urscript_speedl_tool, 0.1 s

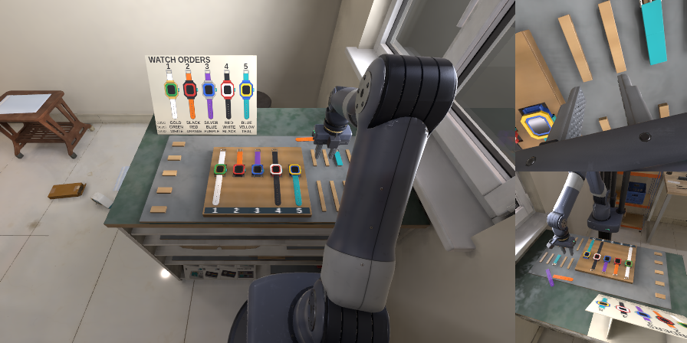R 235 594 540, -1 100 0, 100 1 0, 38. Base. Head 0 52. Camera 1522, 0 79 62, 100 0 0

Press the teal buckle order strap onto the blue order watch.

speedl(in_tool([0.034, 0.191, -0.002, 0.00, 0.00, 0.00]), a=5)
rq_move(167)
set_base([0.000, 0.000, 0.00])
set_head([0.00, 0.00])
